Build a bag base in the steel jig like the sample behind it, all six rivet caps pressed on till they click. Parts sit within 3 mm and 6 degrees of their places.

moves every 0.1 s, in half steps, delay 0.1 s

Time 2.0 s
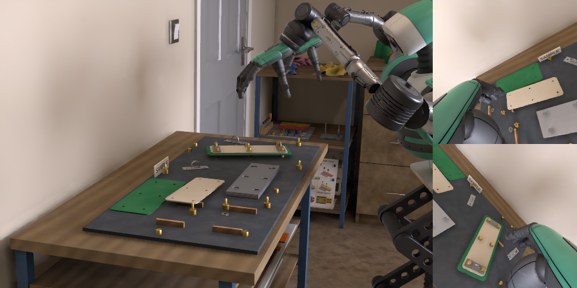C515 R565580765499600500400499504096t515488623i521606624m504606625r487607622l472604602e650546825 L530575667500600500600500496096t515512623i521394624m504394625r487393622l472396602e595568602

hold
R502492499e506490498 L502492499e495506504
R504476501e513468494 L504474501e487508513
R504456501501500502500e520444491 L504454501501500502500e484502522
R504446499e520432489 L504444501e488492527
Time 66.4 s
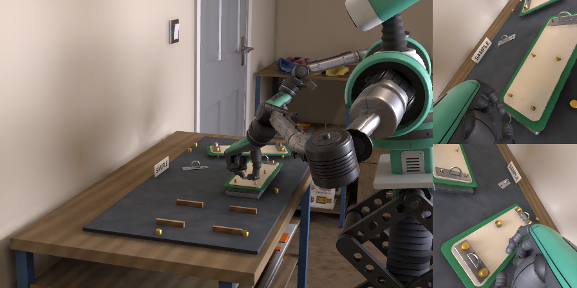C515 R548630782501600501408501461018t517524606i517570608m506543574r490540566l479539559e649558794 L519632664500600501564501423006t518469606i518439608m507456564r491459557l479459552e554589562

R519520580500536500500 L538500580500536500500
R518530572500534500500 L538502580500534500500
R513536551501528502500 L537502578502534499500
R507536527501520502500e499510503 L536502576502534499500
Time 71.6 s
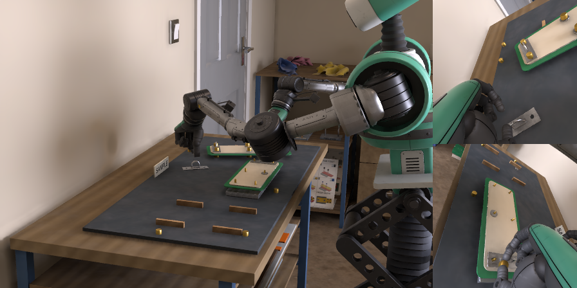C515 R541632722500600501434501425003t518533607i518557608m506544563r490542556l478541551e623593792 L483635730499600501525501403011t517471606i517434608m506457574r490460566l478461560e530596634

R501504491
R502500499501500502500
R500500500
hold
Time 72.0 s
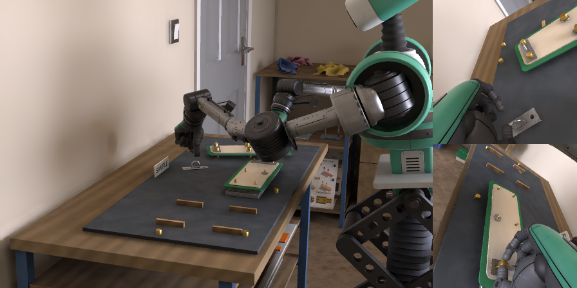C515 R541633720499600501436500423003t518533607i518557608m506544563r490542556l478541551e620596791 L483635730499600501525501403011t517471606i517434608m506457574r490460566l478461560e530596634

hold
R499496498506500494500
R499494498513500489500
R499494498518500485500
R499494498521500482500
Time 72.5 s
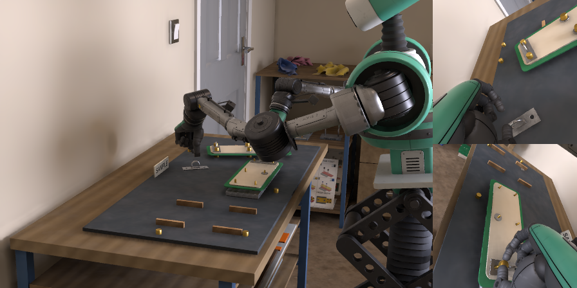C515 R541633720504600507436508423003t518533607i518557608m506544563r490542556l478541551e615597789 L483635730499600501525501403011t517471606i517434608m506457574r490460566l478461560e530596634

R501494497520500485500t499506496m500501500r500501500
R502498499515500489500
R502500499
hold
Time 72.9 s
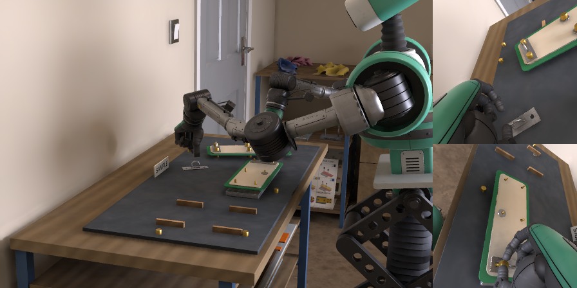C515 R541632720514597518437523425003t518533607i518557609m506545563r490543556l478541551e608598787 L483635730499600501525501403011t517471606i517434608m506457574r490460566l478461560e530596634

hold
R502504499
R504510499
R502512499
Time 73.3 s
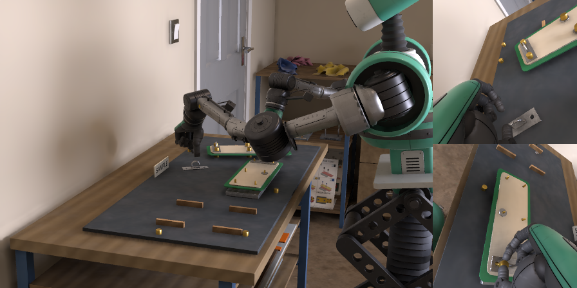C515 R541632720514597519438524425003t517533607i518557609m506545563r490543556l478541551e607598787 L483635730499600501525501403011t517471606i517434608m506457574r490460566l478461560e530596634

R499512498
R499510498
R500508500
hold
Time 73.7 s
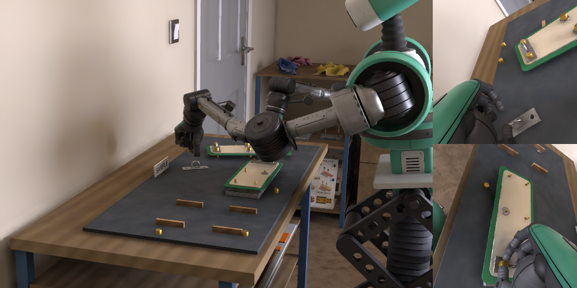C515 R541635720514597519438524425003t517533607i518557609m506545563r490543556l478541551e608599786 L483635730499600501525501403011t517471606i517434608m506457574r490460566l478461560e530596634

hold
hold
Rt500503498i501496498 L500514500t500495500i500505500
R500500500t499500500i500499500 L500530500
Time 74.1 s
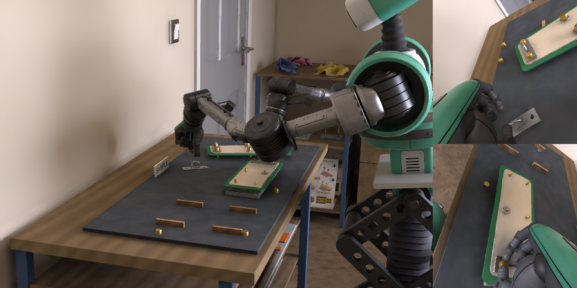C515 R541636720514597519438524425003t517533607i518557609m506545563r490543556l478541551e608599786 L483635730499600501525501403010t517471606i517435608m506457574r490460566l478461560e530596634

Rt500499500i500501500 L502532499i501505500
Rt500498500i500502500 L500522500i501505500
R502498499t501497500i500503500 L500512500t500499500i501505500
R502494499t500496500i499506500m500499502r500499501l500499501 Lt500499500i500505500
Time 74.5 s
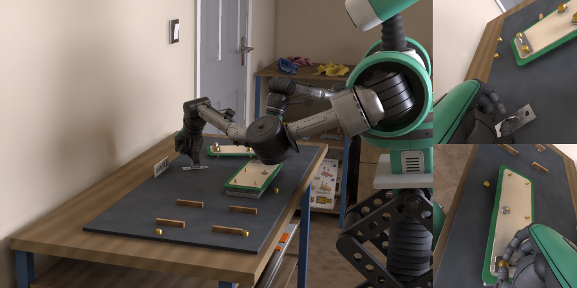C515 R541636720514597519438524425005t517532607i518558609m506545563r490543556l478541551e608599786 L483641730499600501525501403002t517466606i519441608m506457574r490460566l478461560e531598634

R500482500t500492501i499510499m500499505r500497503 Lt500497500i500506500
R496472501500502500500t499493500i499509499m500500506r500498506l500499504 Lt500497500i500506499
R477472518498512501500t499497499m500500506r500499504e493484504 Lt501497500i501505499
R456480540497522503500t500500499m500500505r500500503l501499506 Lt500497500
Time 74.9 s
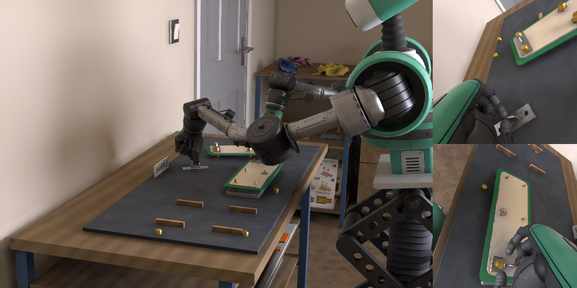C515 R541632721514597518437523426018t517524607i517568608m506545568r490540560l478540553e607599787 L483641730499600501525501403000t517464606i519447608m506457574r490460566l478461560e531598634

R439488556495530504500m500499505r500500502 Lt501499498i501503498
R433496563496534506500r500500502l501499504 Lt501491494i502509494m500499498r500500497l500499498
R429498564496536506500r500500502 L500494500t502485490i503515489m501500497l501500497
R429498564496538508500r500500502 L502486499498502501500t502483489i504516488m501500497r500500497l501499497
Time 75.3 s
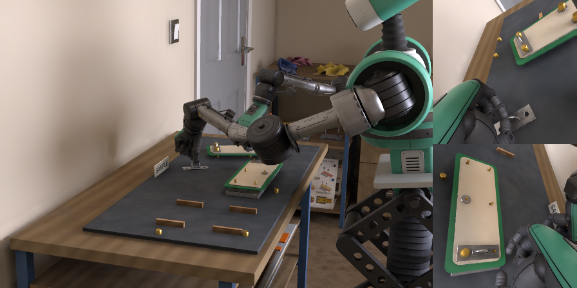C515 R528630732515598512421519442017t517524606i517569608m506544574r490540563l479539559e607596787 L483641730499600501525501403000t518462605i519449607m506457573r490460565l478461558e532598634

R431498563496538508500r500500502 L504468494498506501500t502486493i503513492m500500497r500500497l501499497
R431500563498536507500r500500502 L508450487500510500500t502490495i502509495m500500497r500500497e486482484
R429500564499536509500 L520440466500516500500m500500497r500500497l500500498e484486459
R430500562499536509500 L534440444499520498500t502493496i502507496m500500497r500500497l500500498e487494437
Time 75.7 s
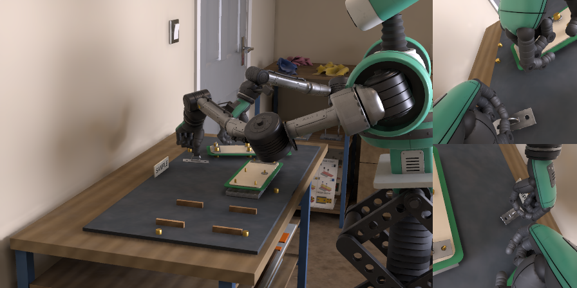C515 R511630747512599505406513467017t517524606i517569608m506544574r490540566l479539560e603597786 L485632727499600500518500402000t517462606i519450607m507457568r490460561l479460555e529595630

R431498563499536509500 L545456428499522498500t502496498i501504498m500500497r500499498
R430498562501536508500 L553472419499522498500t501497498i500503498m500499499r500499500
R431498563501538508500 L555486414499522498500m500500502r500499502l500500502
R430500562501538508500 L555494414499522498500i501503498m500500503
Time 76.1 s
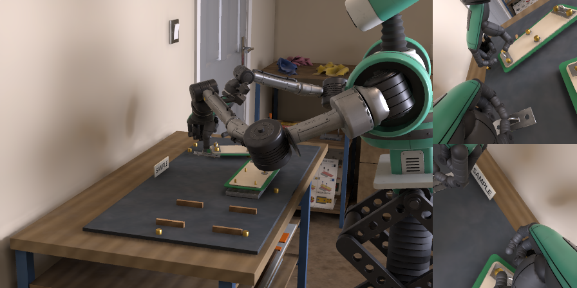C515 R498630759509600501401509489017t517524606i517569608m506544574r490540566l479539560e599597784 L494626713499600500504500400000t517463606i519450608m507456566r490459559l479460553e529596618

R430500562501536510500 L554500414499522498500
R432504561503536509500e459490478 L555502414499522498500t502495498i501504498
R437514557503536508500e460490475 L555500412499522498500t502494498i501505497
R444526548503532508500 L555502412499522498500t502493497i501506496
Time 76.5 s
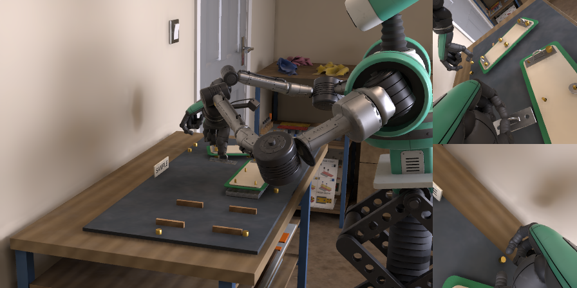C515 R483630772503600500401503516017t517524606i517569608m506544574r490540566l479539560e590596779 L505626695498600500489500401000t517462606i520450608m507456569r490459561l478460555e533599599

R465540529504522507500 L553506413499522498500
R489546510504512505500 L552510417499520498500t501492496i500508495
R500534500 L542516435499516498500t501495498i499505497
L530518456499512498500
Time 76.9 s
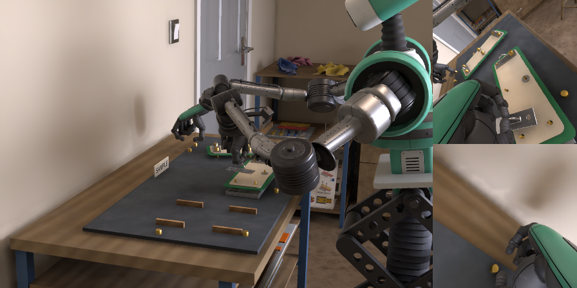C515 R477639777500600501405500530017t517524606i517569608m506544574r490540566l479539560e585597775 L516627677498600501474500403000t517462606i521450608m507456569r490459561l478460555e540598582

L513512477499508498500
Lt501496498i499504497m500500501r500501501l501501501
L500502500
hold
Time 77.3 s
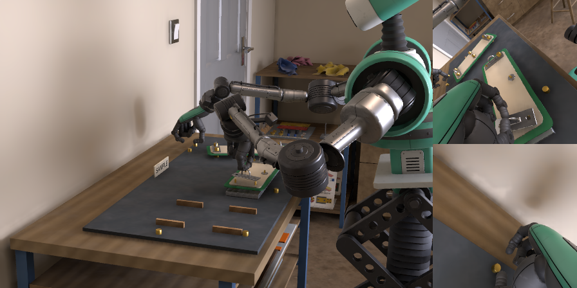C515 R477639777500600501404499530017t517524606i517569608m506544574r490540566l479539560e586597775 L518629673499600501470500405000t517462606i520449608m507456569r490459562l479461556e544598577

L502500499497498499500
L500498500498490501500
L500496500501482502500
L499496498501474502500
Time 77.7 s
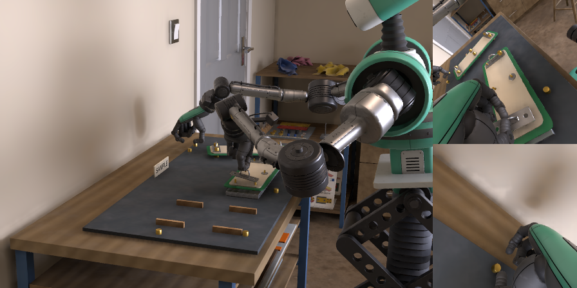C515 R477639777500600501404499530017t517524606i517569608m506544574r490540566l479539560e586597775 L518629673499600500476500403000t517462606i519449608m507456570r490460562l479461556e544598576

L499498498501470502500
L499498498500472500500e507488483
L499500498500478500500
hold
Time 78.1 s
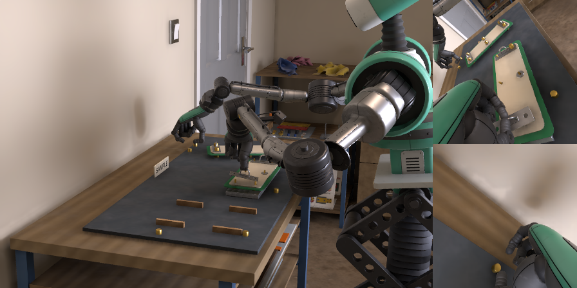C515 R477639777500600501404499530017t517524606i517569608m506544574r490540566l479539560e586598775 L518629673499600500495500400000t517462606i519449608m507456570r490460562l479461556e546596573

L500498500
hold
hold
L500498500497506499500
L500496500496514495500
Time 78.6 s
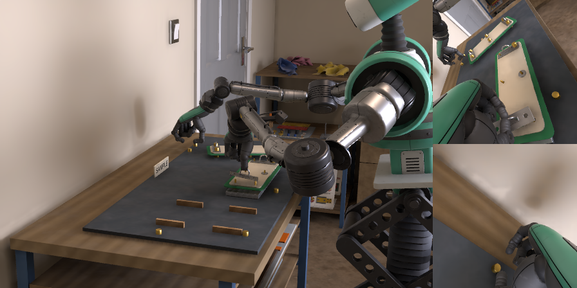C515 R477639777500600501404499530017t517524606i517569608m506544574r490540566l479539560e586597775 L518629673499600500496500400000t517462606i519449608m507456570r490460562l479461556e546596573

L501496502495522491500
L503498501495526491500
L504500501496522493500
L504498501498516494500
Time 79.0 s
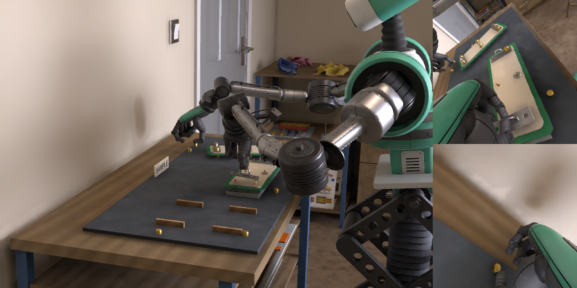C515 R477639777500600501404499530017t517524606i517569608m506544574r490540566l479539560e586597775 L518629673503600496482497402000t517462606i519449608m507456570r490460562l479461556e543597577

L502498499499508496500
hold
hold
hold
